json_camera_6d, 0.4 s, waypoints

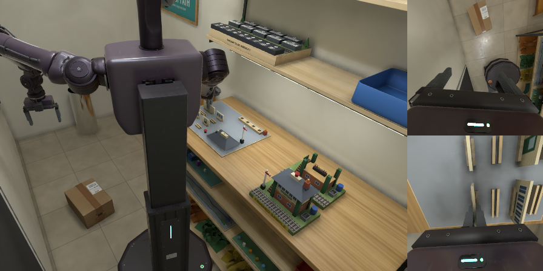R 34 -185 1767, -5 81 59, -82 30 -49, 4. L -744 -69 1328, -5 81 59, 95 -14 28, 110. Base. Camera 941, 5 -80 -59
{"right": {"position": [0.034, -0.185, 1.767], "rotation": [0.572, 0.508, -0.644, -0.818, 0.302, -0.489], "gripper": 0.004}, "left": {"position": [-0.744, -0.069, 1.328], "rotation": [-0.308, -0.574, 0.759, 0.950, -0.144, 0.276], "gripper": 0.110}, "base": [0.000, 0.000, 0.000]}

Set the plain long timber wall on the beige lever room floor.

{"right": {"position": [0.079, -0.199, 1.742], "rotation": [0.686, 0.473, -0.553, -0.726, 0.391, -0.566], "gripper": 0.000}, "left": {"position": [-0.744, -0.069, 1.328], "rotation": [-0.308, -0.575, 0.758, 0.950, -0.143, 0.277], "gripper": 0.110}, "base": [0.000, 0.000, 0.000]}
